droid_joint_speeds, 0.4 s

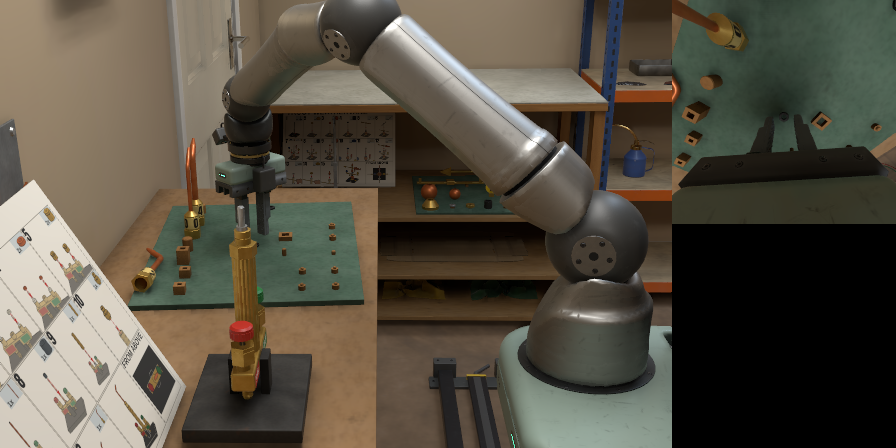R joints 15 46 -37 83 30 61 -15, 506 -372 38, 0 0 -100, -69 -72 0, 28. Torso joints 476. Base. Camera 291 985 549, 5 -94 -35, -100 -5 -2

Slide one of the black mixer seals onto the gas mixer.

[0.00, 0.05, 0.02, 0.02, 0.01, -0.07, 0.00, 0.75, 0.000, 0.000, 0.000, 0.000]
